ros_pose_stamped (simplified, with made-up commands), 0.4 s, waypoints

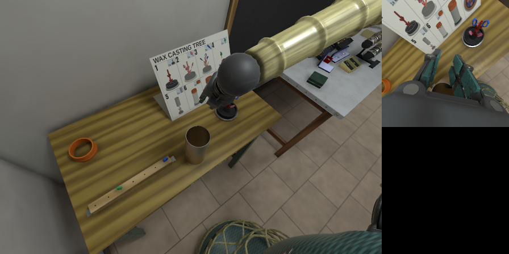R 633 -191 263, 41 -26 -87, -87 -39 -29, 30. Base. Camera 414 147 707, 35 -40 -85, -69 -72 6
pose: {position: {x: 0.6326, y: -0.1907, z: 0.2629}, orientation: {x: -0.794, y: 0.554, z: -0.252, w: 0.010}}
gripper: {position: 0.0301}
base: {forward: 0.0000, left: 0.0000, turn_left: 0.000}

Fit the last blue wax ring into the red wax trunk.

pose: {position: {x: 0.6420, y: -0.0333, z: 0.2174}, orientation: {x: -0.724, y: 0.656, z: -0.179, w: -0.117}}
base: {forward: -0.0001, left: 0.0000, turn_left: 0.000}
